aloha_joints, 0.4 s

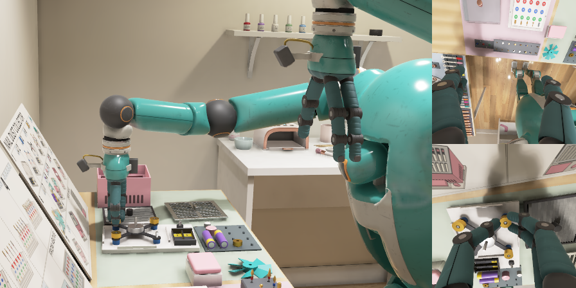R joints 87 39 -43 61 65 -100 131, 632 -190 42, 0 -1 -100, -13 -99 1, 10, tips 0 -14 145, 12 13 146, -12 14 147. L joints 115 94 -56 114 -60 111 -35, 383 302 318, 0 0 -100, 0 -100 0, 126, tips 0 75 145, 12 -74 147, -12 -74 147. Torso joints 419. Base. Camera 746 1070 481, -25 -95 -21, -97 25 4
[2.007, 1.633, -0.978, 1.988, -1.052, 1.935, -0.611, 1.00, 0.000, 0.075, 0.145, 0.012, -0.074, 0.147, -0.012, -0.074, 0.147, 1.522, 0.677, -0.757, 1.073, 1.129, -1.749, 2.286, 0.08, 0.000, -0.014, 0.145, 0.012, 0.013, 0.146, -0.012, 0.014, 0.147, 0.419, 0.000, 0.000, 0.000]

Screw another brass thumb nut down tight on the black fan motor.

[2.009, 1.633, -0.976, 1.988, -1.051, 1.936, -0.610, 1.00, 0.000, 0.075, 0.145, 0.012, -0.074, 0.147, -0.012, -0.074, 0.147, 1.517, 0.669, -0.730, 1.071, 1.108, -1.764, 2.746, 0.00, 0.000, -0.002, 0.140, 0.012, 0.006, 0.143, -0.012, 0.004, 0.143, 0.419, 0.000, 0.000, 0.000]
